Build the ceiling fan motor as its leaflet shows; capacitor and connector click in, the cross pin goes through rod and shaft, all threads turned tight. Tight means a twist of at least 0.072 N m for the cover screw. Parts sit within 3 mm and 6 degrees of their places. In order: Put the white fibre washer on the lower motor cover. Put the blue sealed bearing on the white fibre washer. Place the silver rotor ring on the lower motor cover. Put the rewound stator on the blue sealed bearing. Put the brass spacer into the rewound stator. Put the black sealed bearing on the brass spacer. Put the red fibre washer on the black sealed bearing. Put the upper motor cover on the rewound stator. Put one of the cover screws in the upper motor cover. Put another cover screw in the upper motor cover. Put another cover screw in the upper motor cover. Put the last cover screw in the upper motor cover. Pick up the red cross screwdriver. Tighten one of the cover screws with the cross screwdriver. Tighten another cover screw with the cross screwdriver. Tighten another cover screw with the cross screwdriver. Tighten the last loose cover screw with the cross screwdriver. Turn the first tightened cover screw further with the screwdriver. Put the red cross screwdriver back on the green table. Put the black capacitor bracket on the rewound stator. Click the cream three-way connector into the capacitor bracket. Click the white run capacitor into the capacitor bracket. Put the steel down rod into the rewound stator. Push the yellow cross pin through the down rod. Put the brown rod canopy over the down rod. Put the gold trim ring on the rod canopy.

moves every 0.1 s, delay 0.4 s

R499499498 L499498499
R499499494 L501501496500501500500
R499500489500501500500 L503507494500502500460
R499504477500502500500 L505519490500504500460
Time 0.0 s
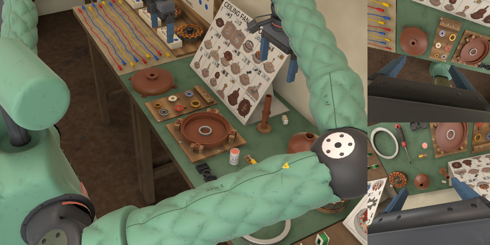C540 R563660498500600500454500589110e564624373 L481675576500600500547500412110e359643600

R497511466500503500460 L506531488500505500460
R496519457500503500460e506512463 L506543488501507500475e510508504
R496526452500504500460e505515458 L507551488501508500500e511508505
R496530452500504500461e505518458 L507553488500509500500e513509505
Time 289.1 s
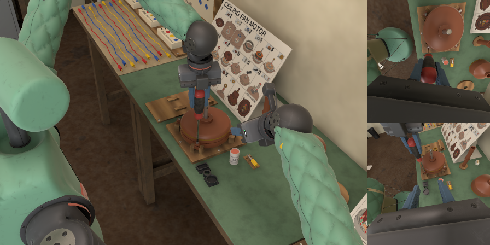C540 R537679459466564569590500544046e557662298 L510688495500600502600500505029e417593570

L499502500499558499500
L499502500500560499500e511529517
L499502500499559500500
L499502500499560500500e511529515
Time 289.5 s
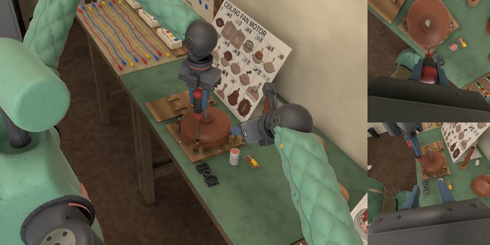C540 R537679460466564569590500544046e557662297 L510688495500600501573500431029e420605579

L499502500499559499500
L499502500499559499500e510527512
L499502500499560499500
L499502500499559499500e510526510
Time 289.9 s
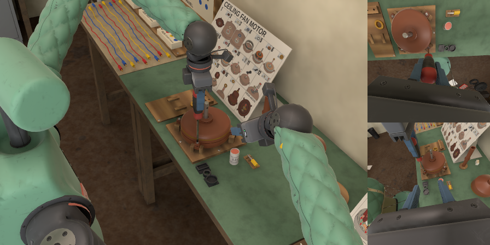C540 R537679459466564569590500544046e557662297 L510688495500600500497500400029e423616585

L499502500499559499500
L499502500499559499500e510525508
L499502500499558500500
L499502500499560500500e510525507
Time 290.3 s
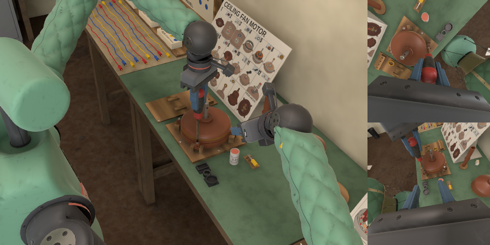C540 R537679459466564569590500544046e557662297 L510688495500600500424500434029e426625589

L499502500499557499500
L498502500499546499500e506519506
L499499500500489500500
L499499500
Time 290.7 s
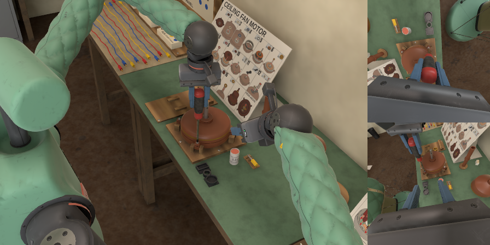C540 R537679459466564569590500544046e557662297 L510688495499600500401499510029e430633592

hold
hold
hold
L498499501500504500500
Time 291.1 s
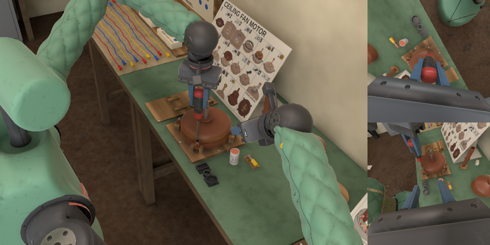C540 R537679459466564569590500544046e557662297 L510688495499600500403499522029e431635592

L498498501500507500500
L498494500500505500500e502500499
L498490500500502500500e501497498
L498485500e500495498
